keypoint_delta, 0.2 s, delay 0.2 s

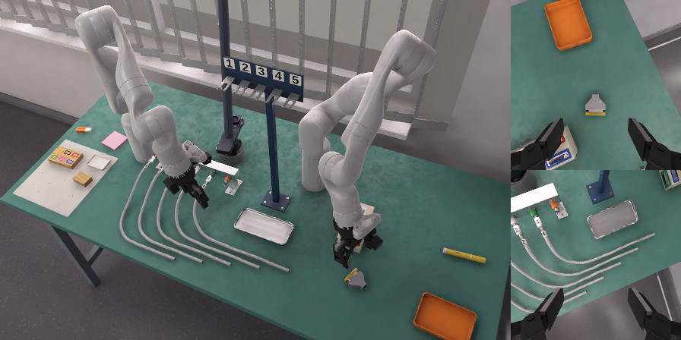R -256 1100 836, 16 99 2, 66 -9 -75, 85. L 203 1198 681, 21 95 -23, -75 0 -66, 85. Camera 2147, -6 76 64, 100 7 0

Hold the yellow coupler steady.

R500500500497500503503500497 L493551508498500499498501500
